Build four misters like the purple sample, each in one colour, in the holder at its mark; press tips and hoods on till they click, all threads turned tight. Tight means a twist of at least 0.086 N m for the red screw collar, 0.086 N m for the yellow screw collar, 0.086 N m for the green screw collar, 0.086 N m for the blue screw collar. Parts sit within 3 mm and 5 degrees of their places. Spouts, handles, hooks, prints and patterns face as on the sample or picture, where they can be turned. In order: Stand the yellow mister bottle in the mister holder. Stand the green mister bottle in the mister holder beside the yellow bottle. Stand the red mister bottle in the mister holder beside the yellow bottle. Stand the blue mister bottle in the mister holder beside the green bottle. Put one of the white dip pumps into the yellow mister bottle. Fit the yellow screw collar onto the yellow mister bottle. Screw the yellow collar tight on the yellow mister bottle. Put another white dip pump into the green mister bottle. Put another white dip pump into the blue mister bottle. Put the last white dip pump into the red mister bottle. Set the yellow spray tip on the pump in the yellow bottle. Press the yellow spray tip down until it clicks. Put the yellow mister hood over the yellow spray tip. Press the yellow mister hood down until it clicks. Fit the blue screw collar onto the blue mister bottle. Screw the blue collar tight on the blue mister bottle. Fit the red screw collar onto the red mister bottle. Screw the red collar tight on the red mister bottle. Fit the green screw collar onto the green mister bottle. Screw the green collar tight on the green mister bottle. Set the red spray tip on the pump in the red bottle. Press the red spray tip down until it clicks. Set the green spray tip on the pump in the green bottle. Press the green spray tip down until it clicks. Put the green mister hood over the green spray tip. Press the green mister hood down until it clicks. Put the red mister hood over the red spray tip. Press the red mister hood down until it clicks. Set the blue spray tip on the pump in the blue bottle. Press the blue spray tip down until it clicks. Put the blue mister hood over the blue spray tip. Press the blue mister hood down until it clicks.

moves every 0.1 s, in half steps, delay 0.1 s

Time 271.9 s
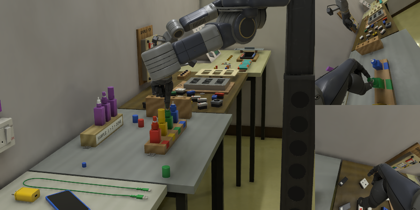C515 R503596777500600500431500572047t515504624i515589625m506543574r490540566l478539560e594516777 L512606665500600500514499401002t515465624i516440625m507456566r490459559l478460553e508547562

hold
L502500499
hold
L502500499
Le496492501
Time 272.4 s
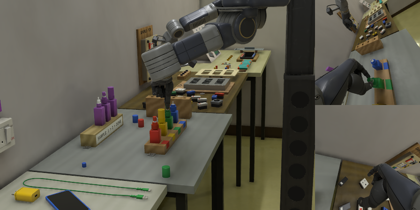C515 R503596777500600500431500572047t515504624i515589625m506543574r490540566l478539560e594516777 L512606666500600500514500401002t515465624i516440625m507456566r490459559l478460553e508548562

hold
hold
L502500499t500496499i500504499
Lt500499500i500501500
Lt500501500i500499500
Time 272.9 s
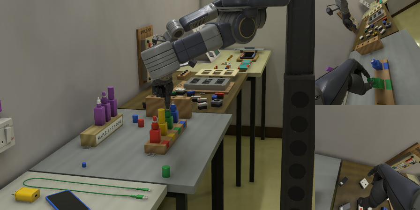C515 R503596777500600500431500572047t515504624i515589625m506543574r490540566l478539560e594516777 L512606666500600500514500401003t515466624i516440625m507456566r490459559l478460553e508547562

Lt500502500i500498500
Lt500503500i499497500
Lt500504500i499496500
Li500497500m500500502r500500501l500500501
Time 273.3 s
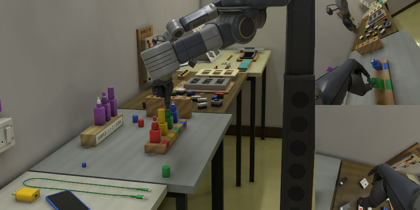C515 R503596777500600500431500572047t515504624i515589625m506543574r490540566l478539560e594516777 L512607666500600500514500401007t515468625i515438626m507456566r490459559l478460553e508547562

Li500498500r500501503l500501503
Lt500501500m499499503r500502503l501501504
Lt500501500m499500502r500502503l501501504
L501496497m500500502r500500502
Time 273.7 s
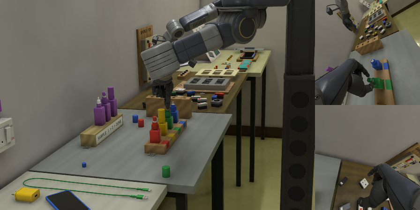C515 R503596777500600500431500572047t515504624i515589625m506543574r490540566l478539560e594516777 L512607666500600500514500401011t515471624i515435626m506455569r490460562l479461557e508547562

L501488497m500500502r500500502l500500502
L502478499m500500502
L502478499m500500502r500500502
L502482499m500500502
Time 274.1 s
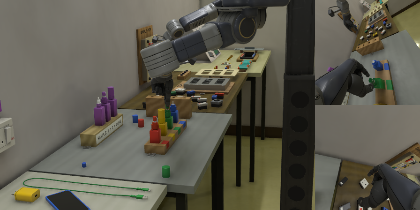C515 R503596777500600500431500572047t515504624i515589625m506543574r490540566l478539560e594516777 L512603666500600500514500401011t515471624i515435626m506456571r490461565l479461559e508545562

L501490497500502500500m500500502r500499501
hold
Lm500501501
Lm500501501
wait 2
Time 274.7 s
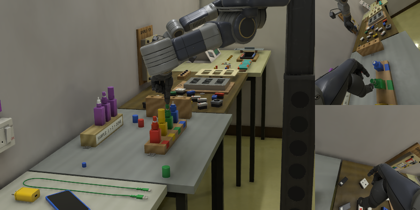C515 R503596777500600500431500572047t515504624i515589625m506543574r490540566l478539560e594516777 L512602666500600500513500401011t515471624i515435626m506457574r490460566l479461559e507544562

L502500499t500495500i500506500
hold
L502502499t500495500i500506500
Lt500495500i501506500
Lt500495500i501506500
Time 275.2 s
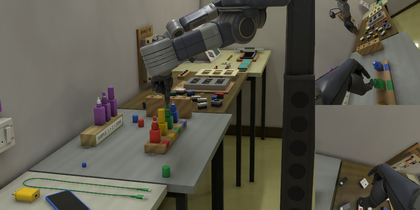C515 R503596777500600500431500572047t515504624i515589625m506543574r490540566l478539560e594516777 L512602666500600500513500401001t515466625i516442626m506457574r490460566l479461559e507544562

Lt500495500i501506500
L502504499t500495500i501505500
L502510499t500495500
L502512499t500496499i500505499
